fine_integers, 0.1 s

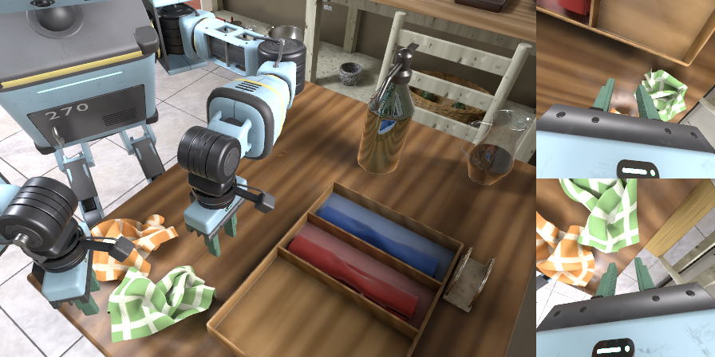R 603 -101 858, 0 -1 -100, 97 -25 0, 31. L 599 130 858, -1 0 -100, 51 -86 -1, 39. Base. Camera 1019 5 1446, -63 33 -71, 47 88 0
60332,-10128,85791,24810,19156,-107,3110,59928,13039,85829,-30243,-8298,118,3899,0,0,0

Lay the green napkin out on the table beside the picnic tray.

61769,-8404,84209,25148,18711,-116,3110,61779,11080,84246,-30491,-7453,-35,3899,-4,0,1
